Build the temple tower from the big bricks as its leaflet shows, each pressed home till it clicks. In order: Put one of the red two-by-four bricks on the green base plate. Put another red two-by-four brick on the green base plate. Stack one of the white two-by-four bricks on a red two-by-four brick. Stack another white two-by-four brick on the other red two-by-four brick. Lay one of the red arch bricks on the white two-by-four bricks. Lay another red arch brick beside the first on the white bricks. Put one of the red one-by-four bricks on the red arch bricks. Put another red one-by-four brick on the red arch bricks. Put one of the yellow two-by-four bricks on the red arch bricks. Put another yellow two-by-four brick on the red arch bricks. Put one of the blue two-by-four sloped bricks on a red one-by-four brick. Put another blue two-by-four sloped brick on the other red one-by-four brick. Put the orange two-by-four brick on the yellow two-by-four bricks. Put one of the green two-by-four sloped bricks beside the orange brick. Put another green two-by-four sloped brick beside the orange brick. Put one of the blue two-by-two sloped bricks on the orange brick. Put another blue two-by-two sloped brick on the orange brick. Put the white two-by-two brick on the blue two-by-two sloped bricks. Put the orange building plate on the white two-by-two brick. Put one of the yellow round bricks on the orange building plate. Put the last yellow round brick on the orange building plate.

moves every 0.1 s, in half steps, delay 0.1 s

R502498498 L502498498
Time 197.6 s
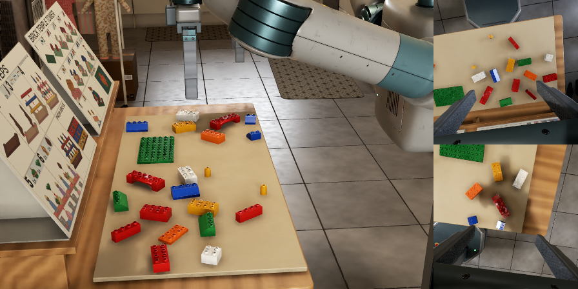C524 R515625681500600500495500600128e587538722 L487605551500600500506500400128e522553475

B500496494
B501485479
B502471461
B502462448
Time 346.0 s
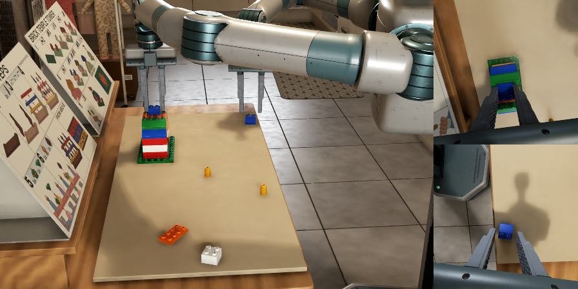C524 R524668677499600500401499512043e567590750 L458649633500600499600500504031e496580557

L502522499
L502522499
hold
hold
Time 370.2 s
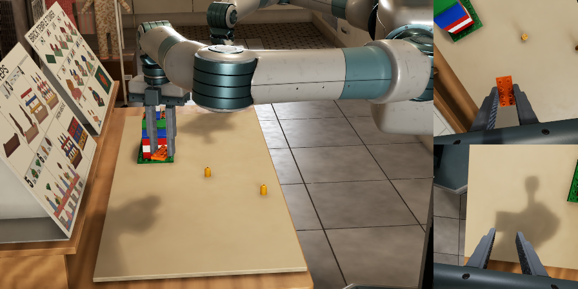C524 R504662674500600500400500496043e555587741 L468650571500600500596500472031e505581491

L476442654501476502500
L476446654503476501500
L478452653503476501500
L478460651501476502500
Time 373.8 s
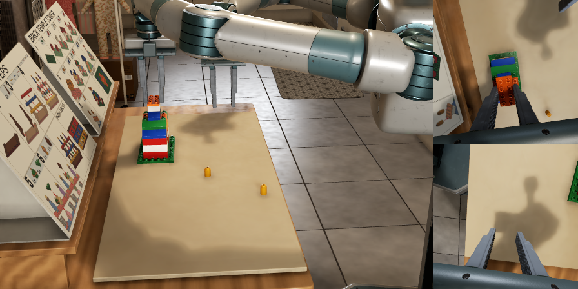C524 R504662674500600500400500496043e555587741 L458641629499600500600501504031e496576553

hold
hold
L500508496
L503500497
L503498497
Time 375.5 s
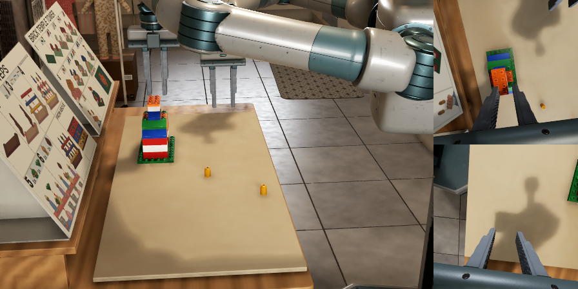C524 R504662674500600500400500496043e555587742 L463634623499600500600501502028e496571544

L575508416499510498500
L578528413499510498500
L580548412499510498500
L580568412499510498500
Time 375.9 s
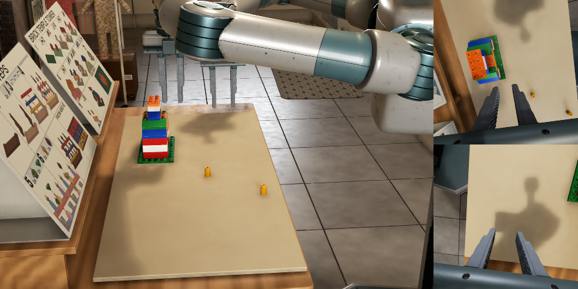C524 R504662674500600500400500496043e555587742 L475638610499600500600501497028e496571527

L580580412499510498500
L579588415499510498500
L576592418499508498500
L564592431501508497500
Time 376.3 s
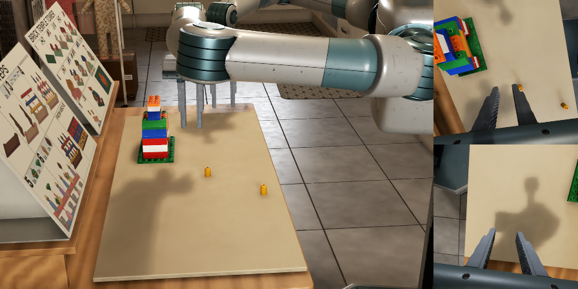C524 R504662674500600500400500496043e555587742 L487651597499600500600501491028e497579512

L550588445e509550450
L532578467499504498500
L519564482
L510544492
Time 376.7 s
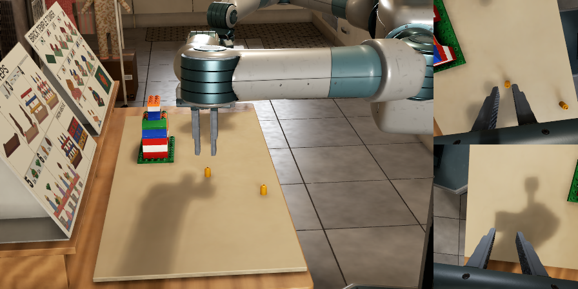C524 R504662674500600500400500496043e555587742 L493665590500600500599500489028e498586506

hold
hold
hold
hold
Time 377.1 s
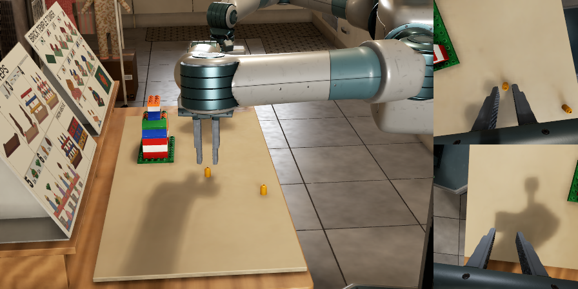C524 R504662674500600500400500496043e555587742 L493668590500600500599500489028e498588506

hold
hold
L500498500
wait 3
L502516499
L502534499
L504544499
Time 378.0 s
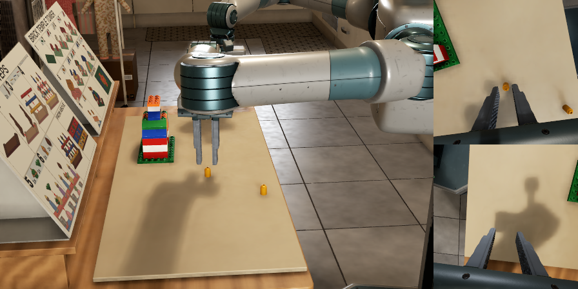C524 R504662674500600500400500496043e555587742 L493670590500600500599500489028e498589506

L502540499
L504528499
L502514499
hold
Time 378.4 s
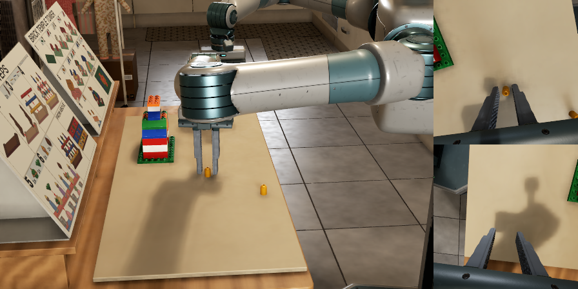C524 R504662674500600500400500496043e555587742 L493675590500600500599500489028e498592507

hold
L502498499500500500472
hold
hold
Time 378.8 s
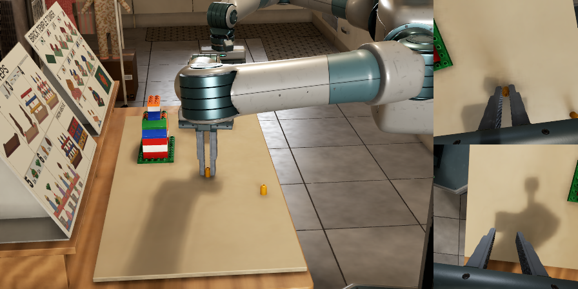C524 R504662674500600500400500496043e555587742 L493675590500600500599500489015e498593507

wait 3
L502474499
L499448503
L489418511
L475400524
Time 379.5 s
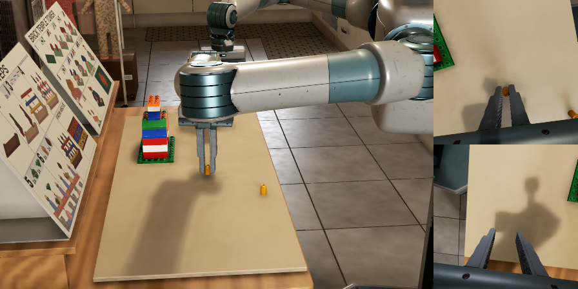C524 R504662674500600500400500496043e555587742 L493672590500600500599500489015e498591507

L457388544e493436543
L438380564e490430566
L426378577
L420380583
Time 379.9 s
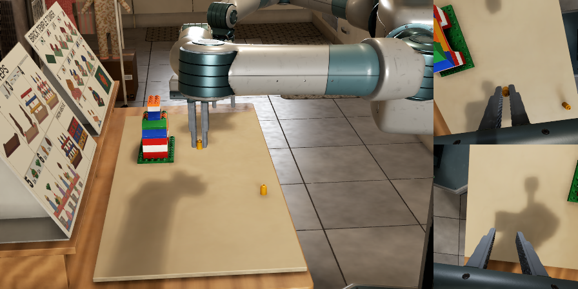C524 R504662674500600500400500496043e555587742 L486654597501600500599499489015e497579515

L419390586
L417404587
L418430584
L421456581
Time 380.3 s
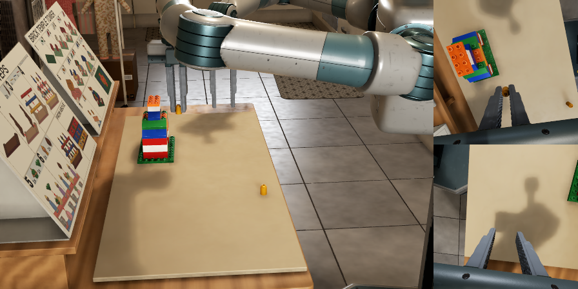C524 R504662674500600500400500496043e555587742 L472637611501600499599499489015e496571532

L433480568
L449498551
L468510529501500504500
L483514513
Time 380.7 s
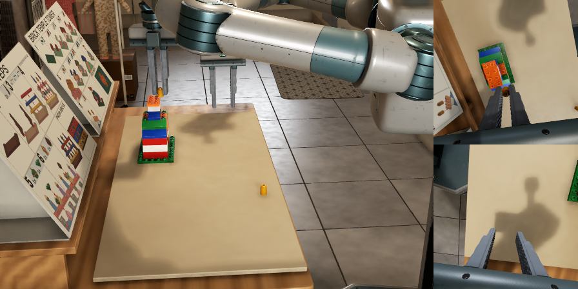C524 R504662674500600500400500496043e555587742 L463633622501600499599499489015e496571544

L493512503
hold
hold
hold
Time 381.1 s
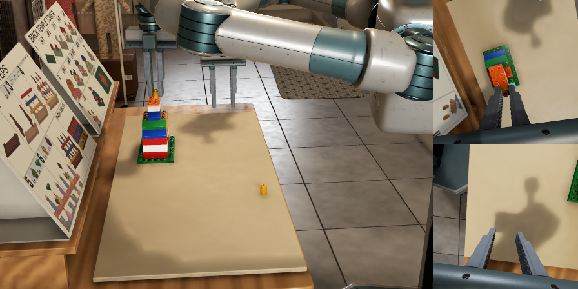C524 R504662674500600500400500496043e555587742 L460635623500600500599500489015e496572546

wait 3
L503498497
hold
hold
L503504497
L502510495
L502514495
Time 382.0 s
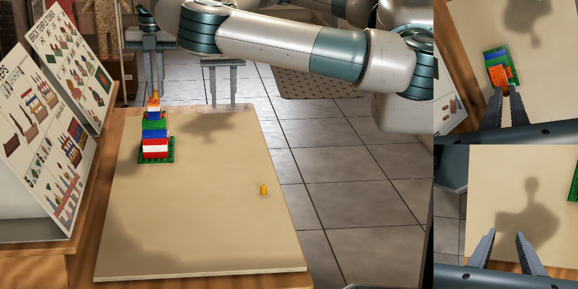C524 R504662674500600500400500496043e555587742 L460635623500600500599500489015e496572546

L502512493
L505506496
L506502498
L504500500
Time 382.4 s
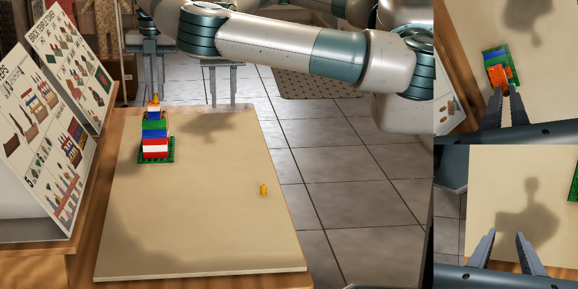C524 R504662674500600500400500496043e555587742 L460638623500600500599500489015e496573545

L501500502
L498502501
L497502497
L500508496
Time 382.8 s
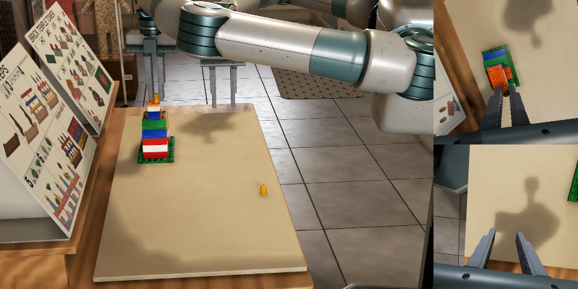C524 R504662674500600500400500496043e555587742 L460638623500600500599500489015e496573546

L502512495
hold
hold
hold
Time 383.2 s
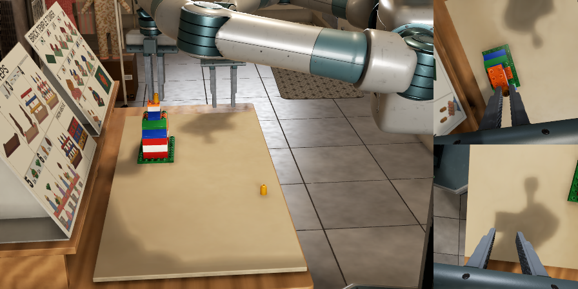C524 R504662674500600500400500496043e555587742 L460638623499600500599501489015e496574545

L503504497
L503498497
L502496495
hold
L504498494
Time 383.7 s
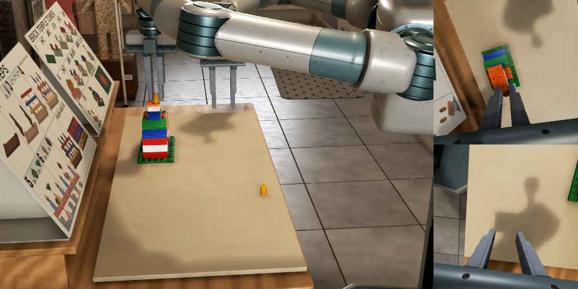C524 R504662674500600500400500496043e555587742 L460638623500600500599500489015e496574545

L506500498
L504500500
L501500502
L498500501
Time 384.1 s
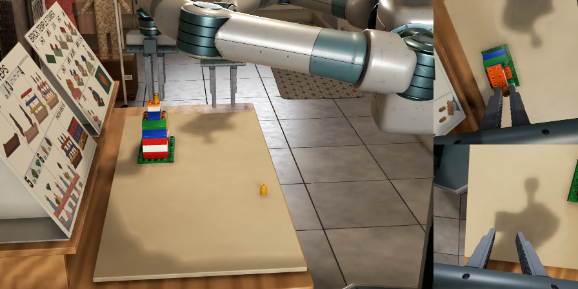C524 R504662674500600500400500496043e555587742 L461638623500600500599500489015e496574545

L497502497
L499510496
L502518495
hold
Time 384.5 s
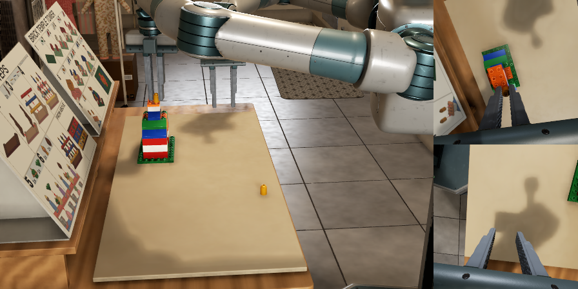C524 R504662674500600500400500496043e555587742 L460638623500600500599500489015e496574546

hold
hold
hold
L503506497
L503498497
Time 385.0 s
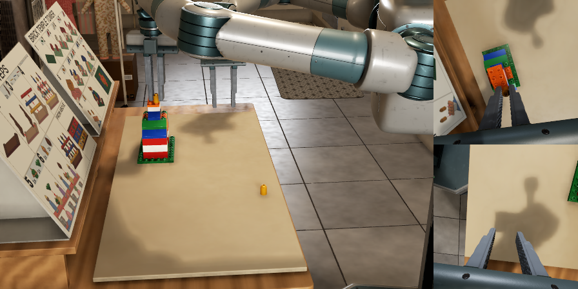C524 R504662674500600500400500496043e554587741 L460638623499600500599501489015e496574545

L502496495
hold
L505498496
L506498498
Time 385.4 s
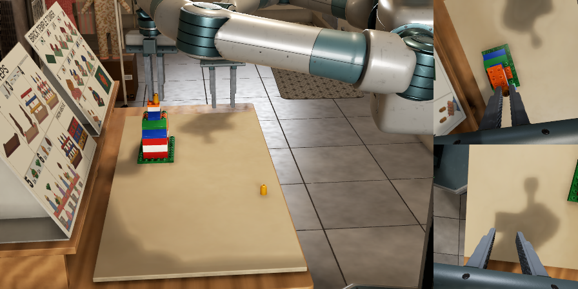C524 R504662674500600500400500496043e555587742 L460638623500600500599500489015e496574545

L504498500
L501500502
L498500501
L499502496
